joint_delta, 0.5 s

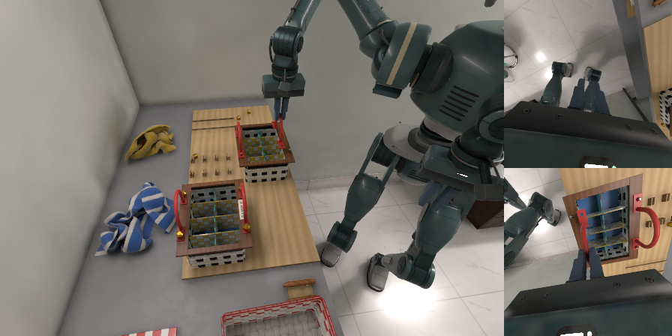R joints 40 135 -54 132 113 -66 -34, 201 -465 202, -1 0 -100, 60 -80 0, 8. L joints 99 7 -88 104 -81 90 -84, 338 -53 204, 0 0 -100, -2 -100 0, 14. Torso joints 362. Base. Camera 786 -228 614, -60 -35 -72, -50 87 0

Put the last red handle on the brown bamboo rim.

R553508469545487483518492 L500500501499501501499500 B500500500
